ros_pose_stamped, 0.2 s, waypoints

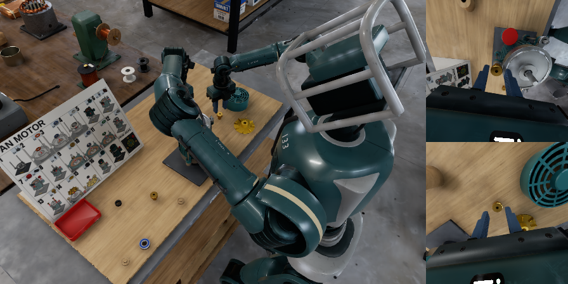R 511 -267 77, 0 0 -100, -34 -94 0, 35. L 529 -29 238, 1 -1 -100, -99 14 -1, 34. Base. Camera -4 547 979, 36 -54 -76, -81 -58 3
right_pose: {position: {x: 0.5113, y: -0.2669, z: 0.0771}, orientation: {x: 0.985, y: -0.175, z: 0.002, w: 0.001}}
right_gripper: {position: 0.0354}
left_pose: {position: {x: 0.5293, y: -0.0289, z: 0.2377}, orientation: {x: -0.657, y: 0.754, z: -0.005, w: 0.002}}
left_gripper: {position: 0.0337}
base: {forward: 0.0000, left: 0.0000, turn_left: 0.000}

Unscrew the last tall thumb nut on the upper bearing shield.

right_pose: {position: {x: 0.5115, y: -0.2669, z: 0.0767}, orientation: {x: 0.985, y: -0.175, z: 0.002, w: 0.001}}
left_pose: {position: {x: 0.5293, y: -0.0290, z: 0.2367}, orientation: {x: -0.452, y: 0.892, z: -0.002, w: 0.003}}
left_gripper: {position: 0.0397}
base: {forward: -0.0001, left: 0.0001, turn_left: 0.000}
